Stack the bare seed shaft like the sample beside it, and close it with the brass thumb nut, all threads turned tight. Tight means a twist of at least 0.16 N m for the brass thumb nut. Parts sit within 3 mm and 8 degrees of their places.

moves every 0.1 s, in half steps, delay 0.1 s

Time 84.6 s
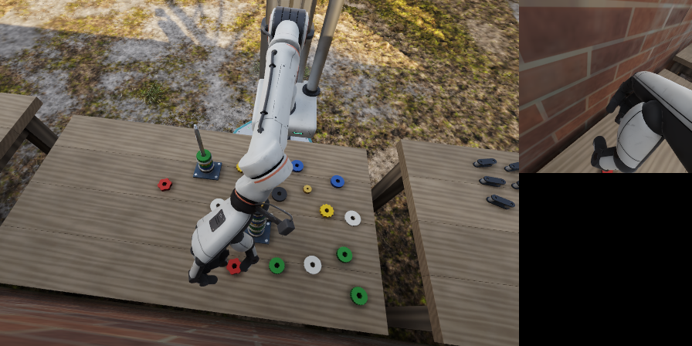C560 R493657265514591460406500467033t522529661i522605663m509562605r486557594l470556584e524595410

R586548457500532500500
R582554471500534500500
R574560489500536500500
R566564505500536500500
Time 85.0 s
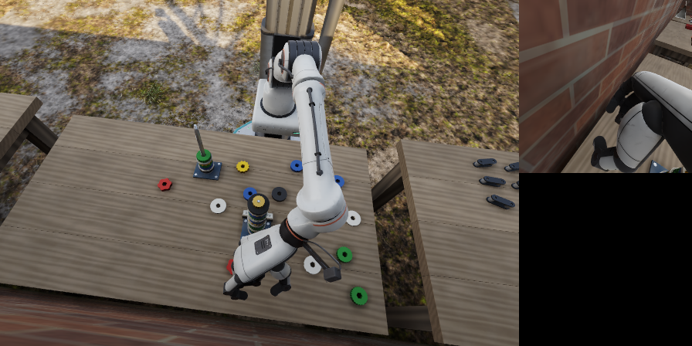C560 R512670258501591458400500497033t522529661i522605663m509562605r486557594l470556584e535608396

R552568524500536500500
R542570540500536500500
R532576554500538500500
R525580566502538498500
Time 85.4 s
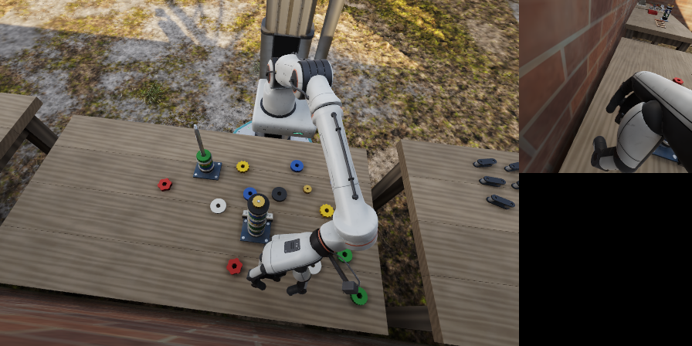C560 R521686267489590458403500526033t522529661i522605663m509562605r486557594l470556584e542615392

R515580570502534498500
R507576568502530498500
R502566556504522498500
R498554538504514500500
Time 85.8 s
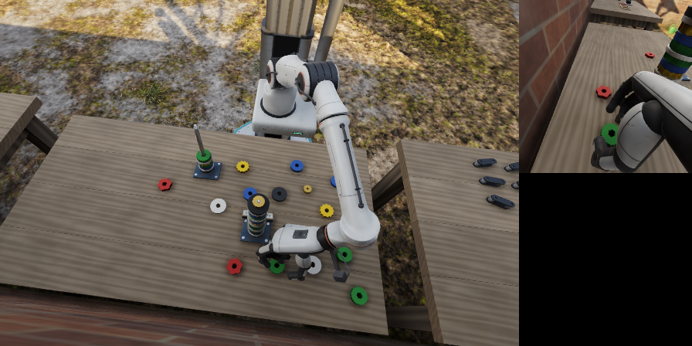C560 R523701279481590460410500543033t522529661i522605663m509562605r486557594l470556584e545615392

R496530520
hold
R498496504
hold
